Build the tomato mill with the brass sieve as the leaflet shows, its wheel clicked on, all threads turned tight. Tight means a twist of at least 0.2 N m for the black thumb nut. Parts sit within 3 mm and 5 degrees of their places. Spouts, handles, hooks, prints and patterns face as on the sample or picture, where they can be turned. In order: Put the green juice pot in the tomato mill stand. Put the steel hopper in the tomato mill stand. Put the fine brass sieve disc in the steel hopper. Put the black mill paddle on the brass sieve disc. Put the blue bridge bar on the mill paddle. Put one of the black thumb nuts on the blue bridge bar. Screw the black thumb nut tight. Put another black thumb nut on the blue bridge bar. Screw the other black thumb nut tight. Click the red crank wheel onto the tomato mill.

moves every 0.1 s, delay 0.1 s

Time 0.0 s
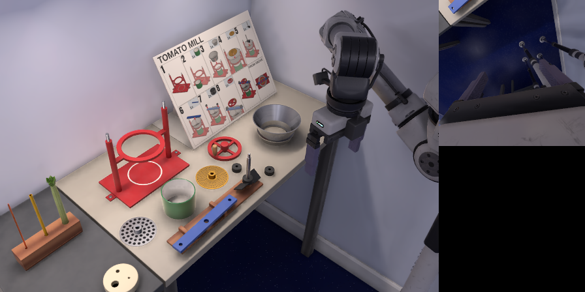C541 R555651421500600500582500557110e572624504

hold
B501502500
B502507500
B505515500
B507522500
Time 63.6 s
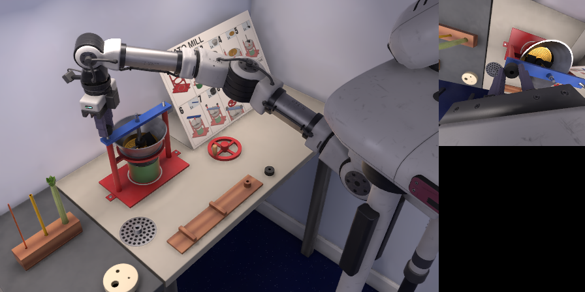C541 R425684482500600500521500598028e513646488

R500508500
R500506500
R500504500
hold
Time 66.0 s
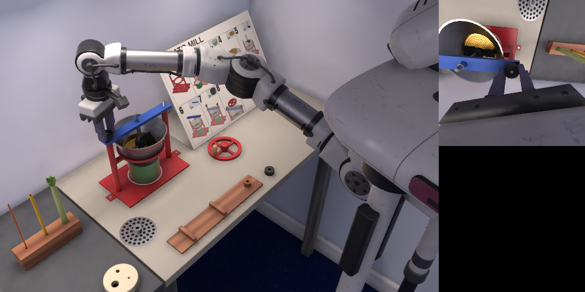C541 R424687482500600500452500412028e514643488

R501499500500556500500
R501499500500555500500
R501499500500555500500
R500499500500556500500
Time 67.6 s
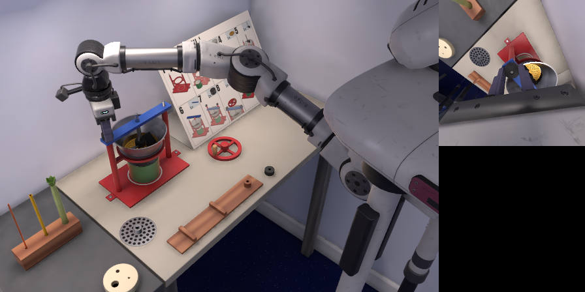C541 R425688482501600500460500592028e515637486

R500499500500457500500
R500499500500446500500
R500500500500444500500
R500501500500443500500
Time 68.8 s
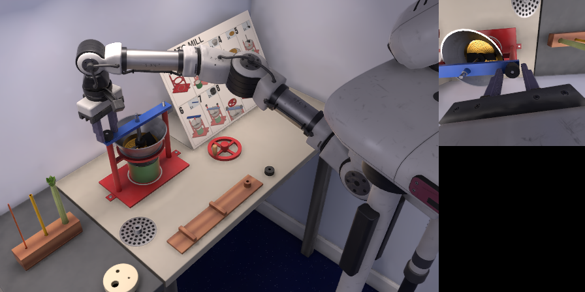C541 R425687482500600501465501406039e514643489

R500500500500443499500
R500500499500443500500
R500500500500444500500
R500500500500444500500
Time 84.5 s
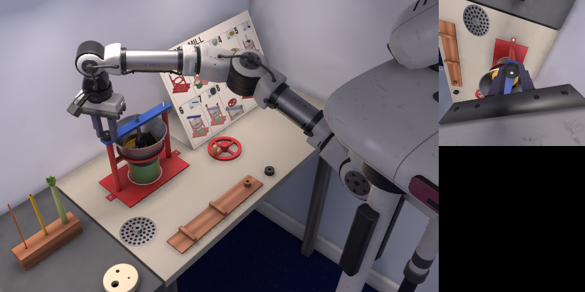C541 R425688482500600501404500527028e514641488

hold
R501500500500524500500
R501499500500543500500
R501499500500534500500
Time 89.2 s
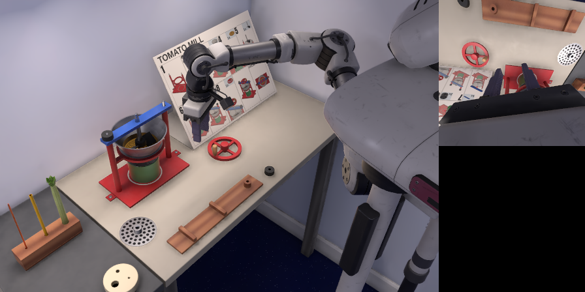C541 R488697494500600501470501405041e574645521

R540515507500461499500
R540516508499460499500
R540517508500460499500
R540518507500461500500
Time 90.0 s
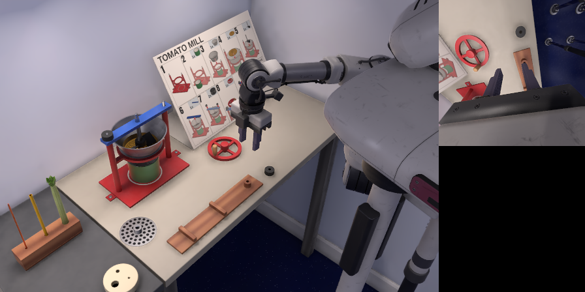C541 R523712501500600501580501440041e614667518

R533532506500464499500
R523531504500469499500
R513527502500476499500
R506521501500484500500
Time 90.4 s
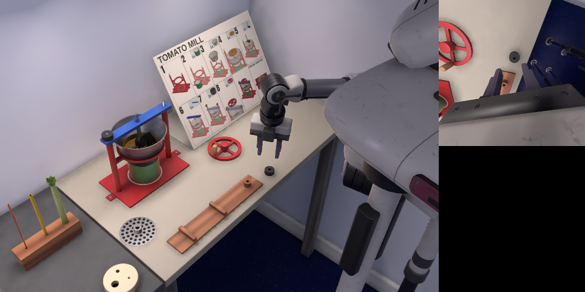C541 R535724503500600500598500480041e624673513

R502515501500490500500
R500510500500494500500e500509499
R500506500500497500500e499507499
R500504500e500504499
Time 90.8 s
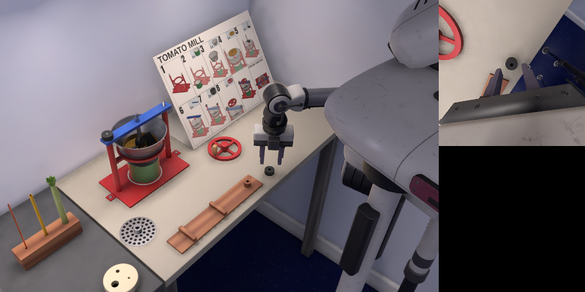C541 R536731504500600500600500498041e626678512

R500503500
hold
hold
hold
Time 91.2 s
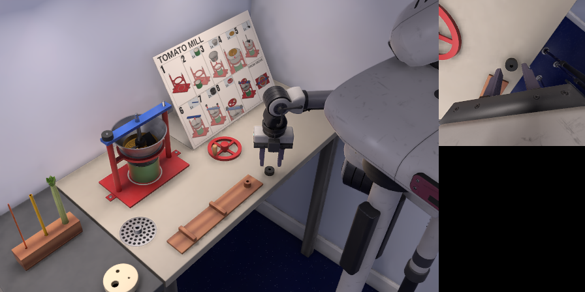C541 R536732504500600500600500498041e626678512

R500503500500499500500
R500507500
R500513500
R500517499
R500515499
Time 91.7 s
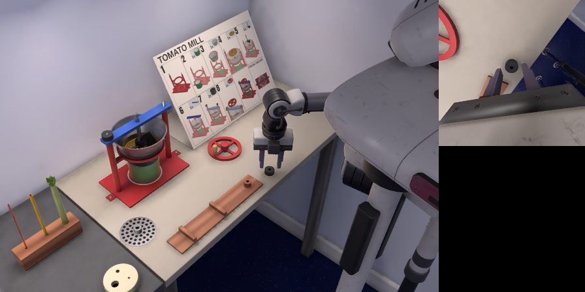C541 R536735504500600500600500499041e626680511

R499510500
R500505500
R500502500
hold
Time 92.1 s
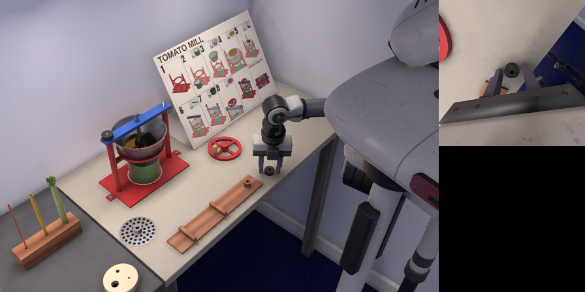C541 R536740503500600500600500499041e626682511

R500500500500500500460
hold
hold
hold
hold
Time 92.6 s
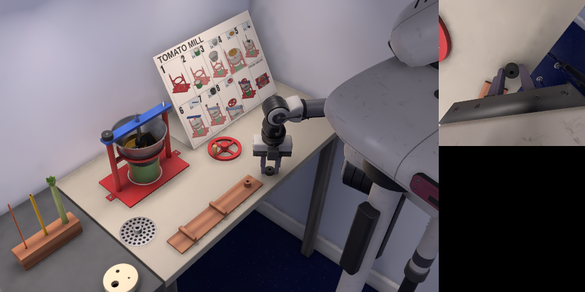C541 R536740503500600500600500499028e626682511

hold
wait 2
R500494500500499500500
R499486500500497500500
R498474500500494500500
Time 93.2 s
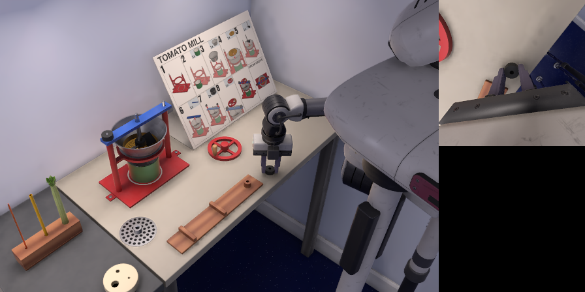C541 R536738503500600500600500500028e626681511

R495463501500490500500
R488456502500487500500e485479510
R480454504499485499500e477478514
R472456505499483499500
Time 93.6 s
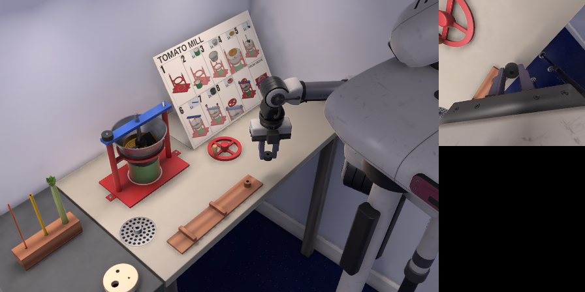C541 R532722504500600500599500516028e623674514

R465460507500483500500e465460514
R461465507500482501500e462462511
R458466508500482501500e459473510
R457469509500482500500e455486510
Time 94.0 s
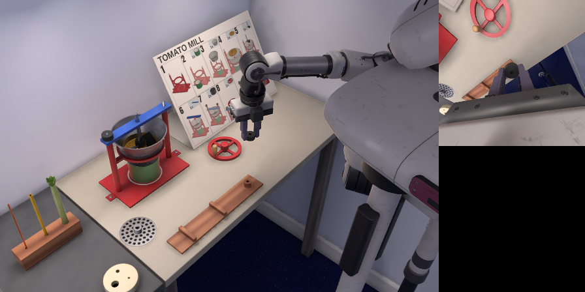C541 R518706507500600500591500541028e609660519

R457472509500482500500e456476505
R456474509500482500500e458471501
R456473509501482501500e457476499
R455474509501482501500
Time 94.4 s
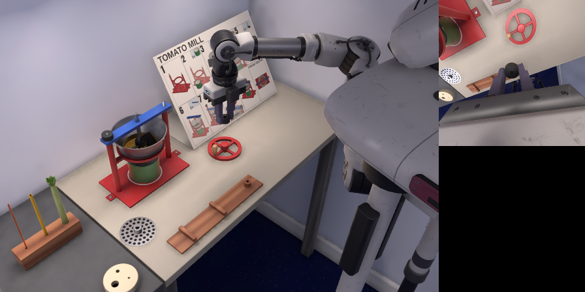C541 R499694511501600500578500563028e590650522

R454476509501482500500
R454477509500482500500
R453477510500482500500
R453479510500483501500
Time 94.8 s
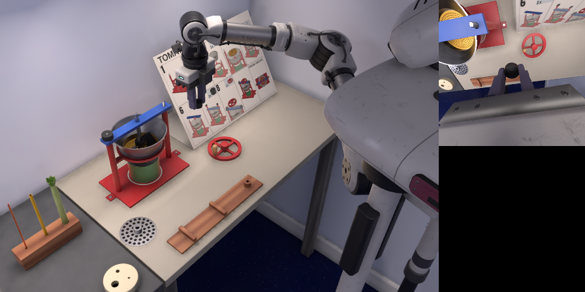C541 R480683514501600500558500581028e570645520

R454482510501485501500
R461488509501488500500
R469494507501490500500
R479502505501494501500
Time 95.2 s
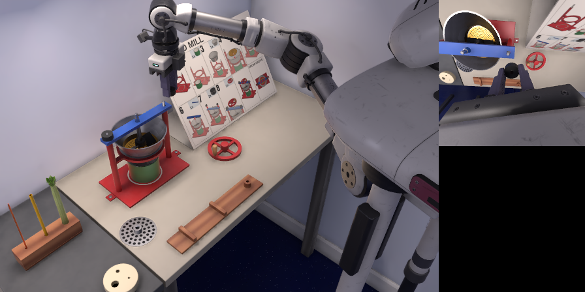C541 R460676518501600500538500592028e547642513

R489507503501496501500
R496508501500498500500
R499507500
R500505500
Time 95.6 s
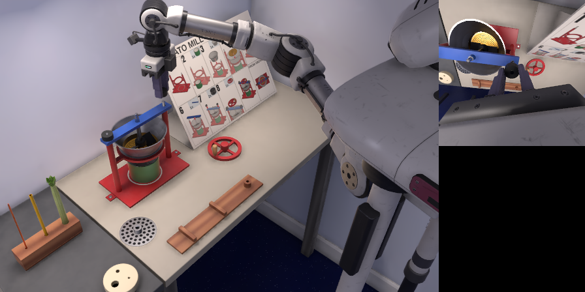C541 R457679519501600500535500594028e544643513

R500503500
hold
hold
hold
R501504501
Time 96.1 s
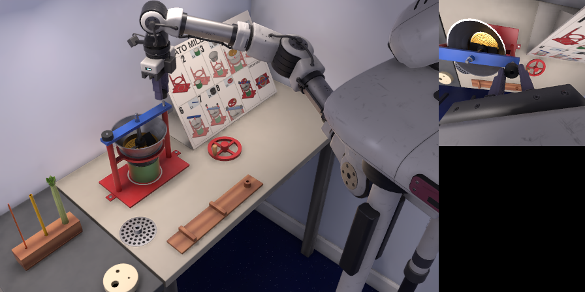C541 R457680519501600500535500594028e544644513

R501508501
R501510501
R501510501
R501510501
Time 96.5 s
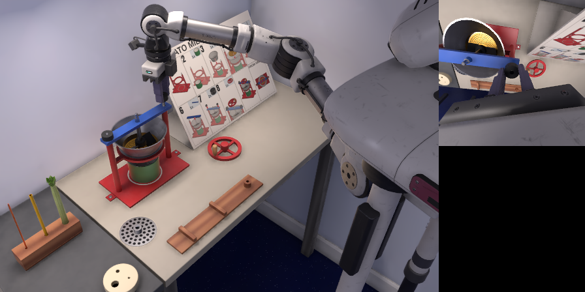C541 R457683519501600500535500594028e545645513

R500509500
R500508500
R500506500
R500504500
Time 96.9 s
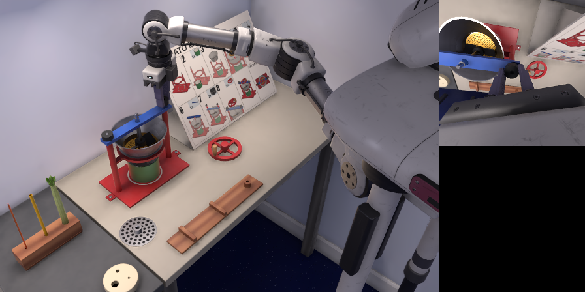C541 R458687519501600500535500594028e546647514

hold
hold
R500500500501523500500
R500500500501545500500
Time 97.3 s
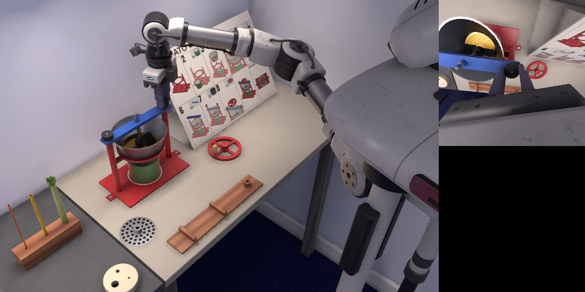C541 R458687519501600500538500593028e546648515

R500500500501555500500
R500500500501555500500
R500500500501555500500
R500500501501555500500
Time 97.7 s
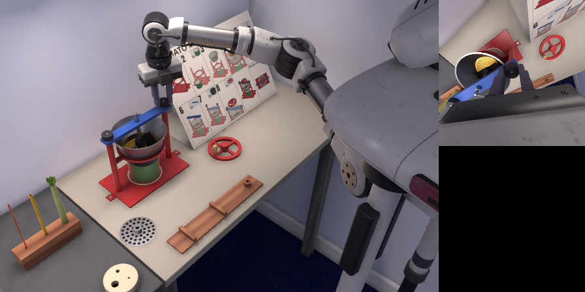C541 R457687519500600500596500529028e546645514

R500500501501555500500
R501500501501555500500
R501500500501556500500
R501500500501556500500
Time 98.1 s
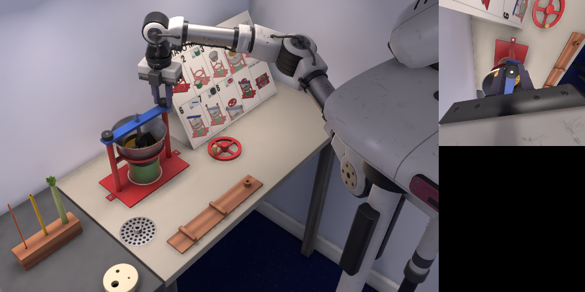C541 R457687519500600500592500461028e547643514

R501500500501555500500
R501499500501555500500
R501499500501555500500
R501499500501555500500
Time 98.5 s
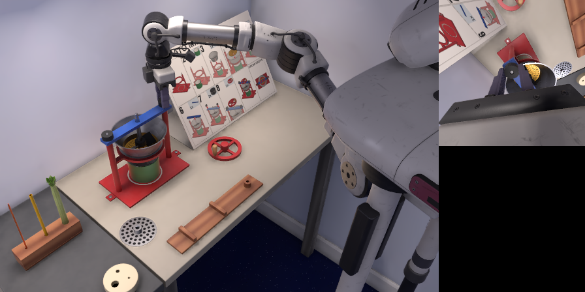C541 R457687519500600500526500403028e547640513

R501499500501556500500
R501499500501556500500
R501499500501555500500
R501499500501555500500
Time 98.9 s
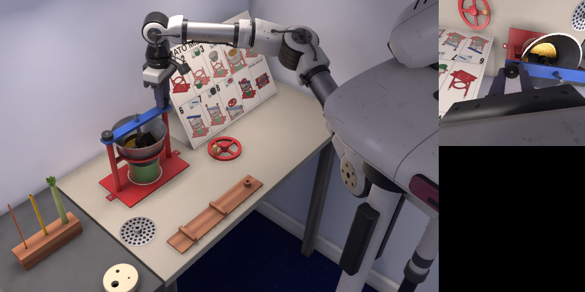C541 R457688519500600500448500415028e547637512

R501499500501555500500e500498499
R501499500501555500500
R501499500501555500500
R501499500501556500500e500502501
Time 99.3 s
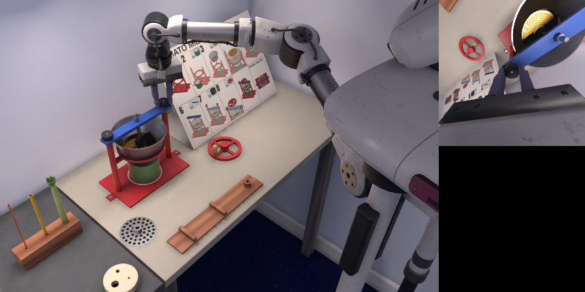C541 R458688519500600500405500469028e548636511

R500499500501556500500
R500499499501555500500
R500499499501555501500e500499500
R500499500501555501500e501504502
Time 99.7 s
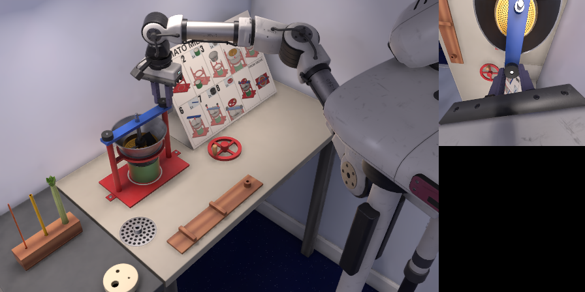C541 R458688519501600501417500556028e547635511

R500499500500555501500
R500499500501552501500
R500498500501533501500
R500498500501513501500
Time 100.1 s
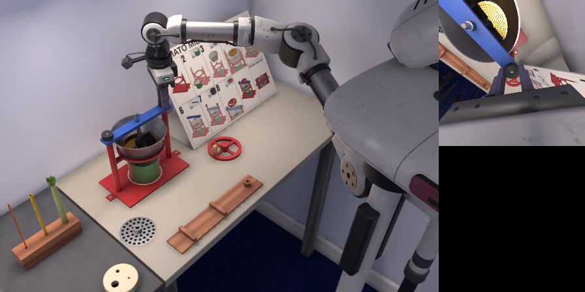C541 R458688519501600500470500595028e547635510

hold
hold
R500498500500502501512
R500498500500499501500
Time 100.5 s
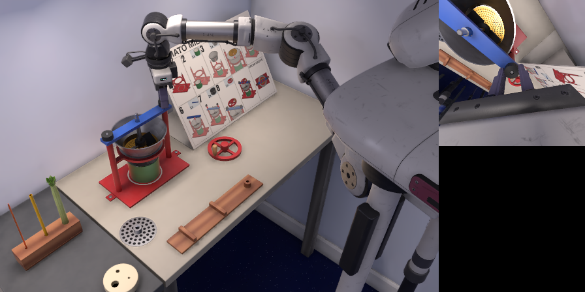C541 R458688519501600500473500596028e547634510

R500499500500479501500
R500499500500457500500
R500499500500446500500
R500500500500443500500
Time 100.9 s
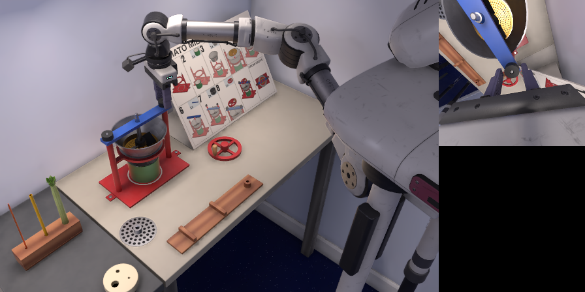C541 R458687519501600501430500571040e547636511

R500501500500443500500
R500500500500443500500
R500500500500443500500
R500501500500443500500
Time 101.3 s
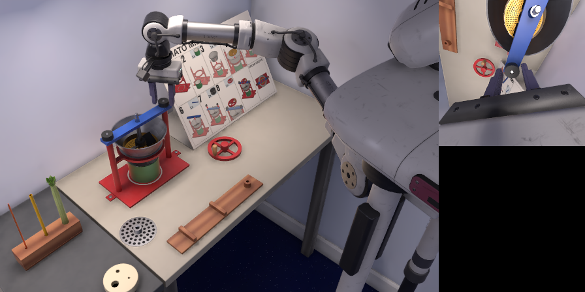C541 R458687519500600501400500496040e547640513

R500501500500443500500
R500500500500444499500
R501500500500444499500
R500500500500443500500
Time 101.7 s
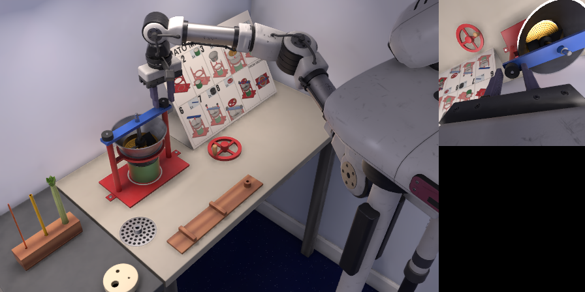C541 R458687519501600501427501431040e547642513

R500500500500443500500
R500500500500443500500
R500500500500443500500
R500500500500443499500
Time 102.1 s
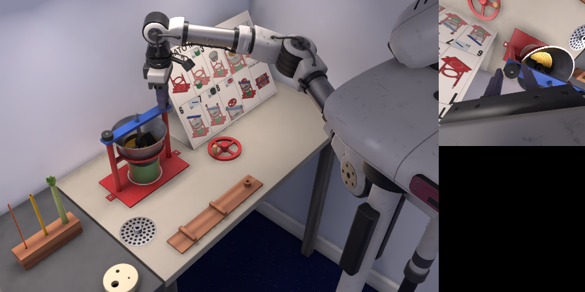C541 R458687519500600501512501401040e547645514

R500500500500443499500
R500500500500443500500
R500500500500443500500
R500500500500443499500
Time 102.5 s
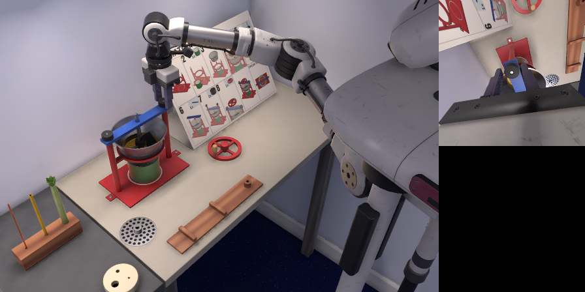C541 R458687519500600501581500442040e546647515

R500500500500444499500
R500500500499444500500
R500500500499443500500e501498500
R500500500500443500500
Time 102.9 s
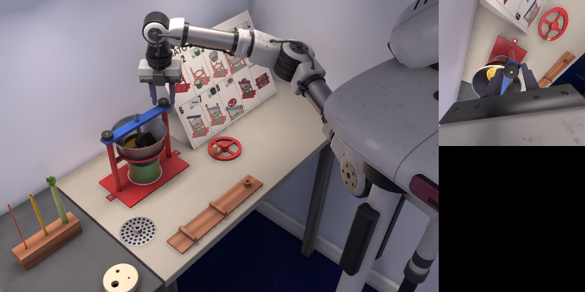C541 R458687519500600500598500520040e546648515

R500500500500443500500
R500501500500443500500
R500501500500443499500
R500500500500447499460
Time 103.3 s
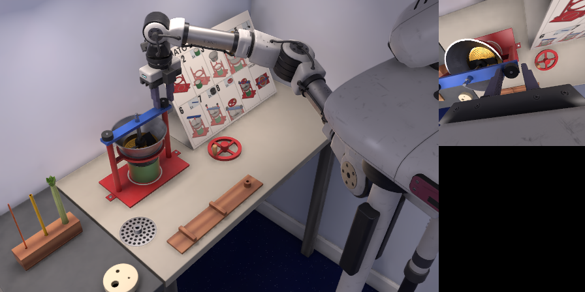C541 R458687519500600500560500580040e546649515

R500499500500464500500
R500500500500488500500
R500500500500519500500
R499500500500543500500
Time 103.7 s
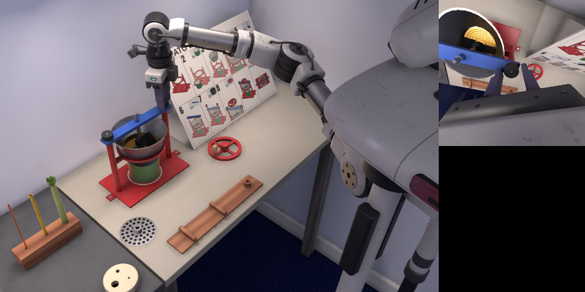C541 R458687519501600500526500597032e546650515

R500500501501554501500
R500500501501557500500
R500499501500558500500
R500499501501558500500
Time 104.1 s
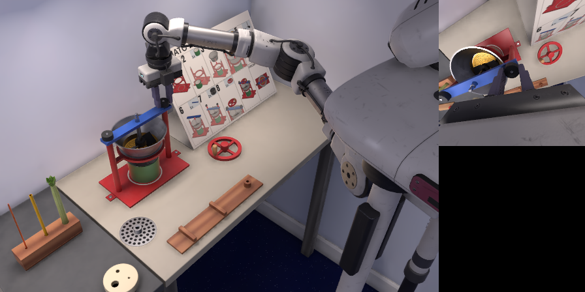C541 R458688519500600500586500551028e546648515

R500499501501557500500
R500499501501557500500
R501499501501558500500
R501499501501558500500
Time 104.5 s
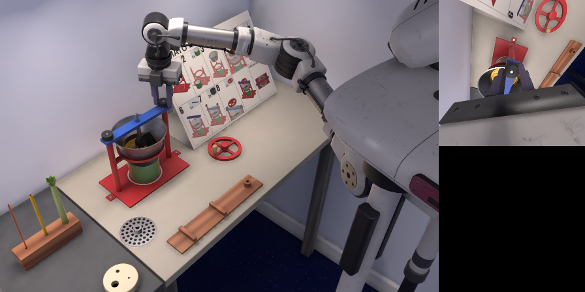C541 R457688519500600500596500471028e546646514

R501499501501557500500
R501499501501557500500
R501499501501557500500
R502499501501557500500
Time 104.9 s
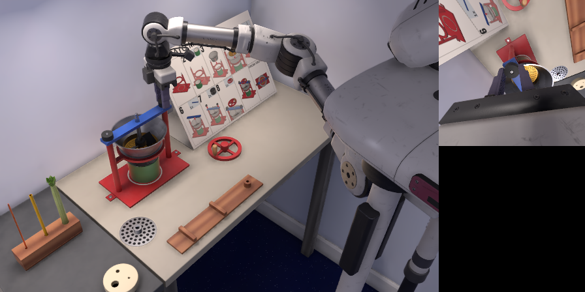C541 R457688519500600500534500406028e547643514

R502499501501557500500
R502499500501557500500
R502499500501557500500
R502499500501557500500
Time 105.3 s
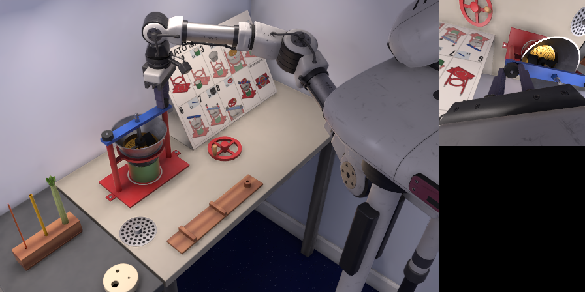C541 R457688519500600500463500407028e547641513

R501499500500557500500
R501499500500557500500
R501499499500557500500
R501499499500557500500e500498499
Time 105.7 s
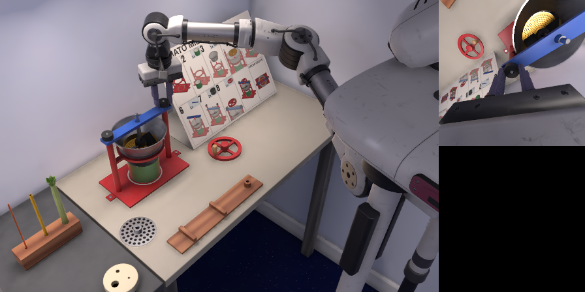C541 R457688520500600500403500475028e548636511

R501499499500557500500
R501499499500557500500
R500499499500556500500e500498499
R500499499500556500500e500504501
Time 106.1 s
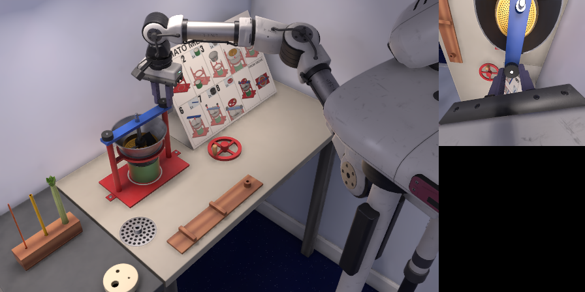C541 R458688519501600500416500554028e548635511

R500499499500557500500
R500499499500554501500
R499499500500534501500
R499499500500513500500
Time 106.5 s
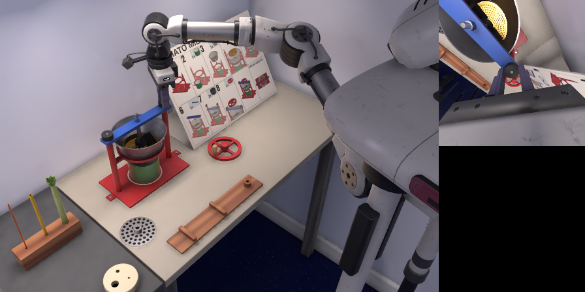C541 R458688519501600500471500596028e548634510

hold
hold
R499499500500501500511
R499499500500499500500
